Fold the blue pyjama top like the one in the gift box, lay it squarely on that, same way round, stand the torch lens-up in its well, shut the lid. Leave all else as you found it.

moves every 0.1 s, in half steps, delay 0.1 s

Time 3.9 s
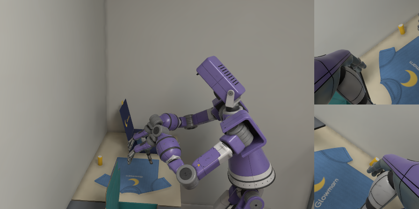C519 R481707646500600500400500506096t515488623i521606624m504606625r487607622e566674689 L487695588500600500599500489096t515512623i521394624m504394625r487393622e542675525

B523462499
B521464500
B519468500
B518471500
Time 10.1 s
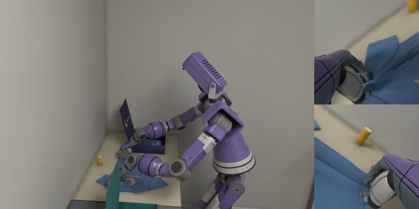C519 R459744676500600500400500506006t517543618i521562623m504566623r488569622e552684703 L454744595500600500600500494005t517456618i521440623m504433623r488431622e539685549

Rt499493503i500501501m500501501r500498500 Lt499508503i500498501m500500501r500502500
Rt499487504i500506502m500504502r500503500 Lt499514504i500493501m500497501r500497500
Rt499484504i500509502m500505502r500505500 Lt499516504i500490502m500495502r500494500
Rt499485503i500510502m500506502r500505500 L500502500t499513503i500490502
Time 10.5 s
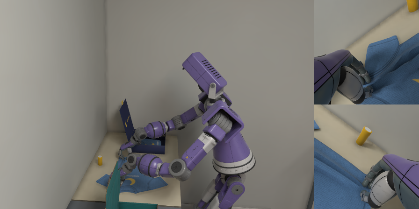C519 R459744676500600500400500506016t516534622i521563624m504566624r488568622e553684703 L454744595500600500600500494017t516467622i521437624m504433624r488432622e539685549

Rt499488502i501509501 Lt499510502i500492502m500496501
Rt499490501i501507501m500504501 Lt500508501
Lt500507500i501495500
Rt499494501m499503501 Lm499498500
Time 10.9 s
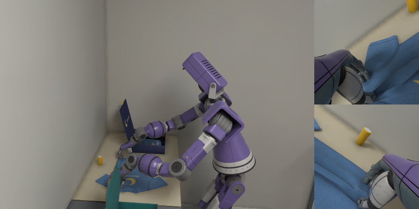C519 R459744676499600499400500506034t515522624i521572625m504571625r488572622e552684703 L454744595500600500600500494032t515477625i521430626m504429625r488429622e539685549

Lm499499500
Rt500501500i500499500m500499500r500498500 Lt500500501i500501500m500502500r500502500
Rt501509498i500495499m500498499r500494500 Lt501487498i499506499m500504499r500505500
Rt502524494i499487497m500494498 Lt503470490i499516496m501509497
